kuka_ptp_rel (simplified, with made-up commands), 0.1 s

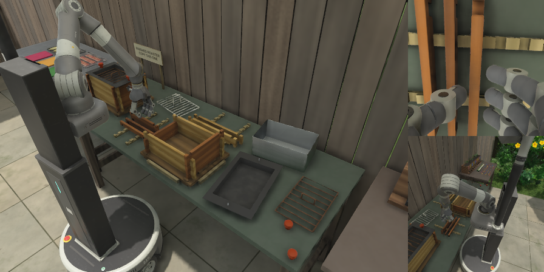R joints -50 50 -50 132 64 43 -64, 442 25 98, 0 0 -100, 99 -12 0, 22, tips 0 -24 176, 30 21 178, 0 21 178, -30 22 178. Torso joints 827. Base. Camera -533 -1165 1016, 64 49 -59, 58 -81 -4

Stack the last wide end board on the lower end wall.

PTP_REL {A1 0.36, A2 0.44, A3 0.55, A4 -0.19, A5 0.70, A6 -0.25, A7 -0.33}
GRIP(21.8)
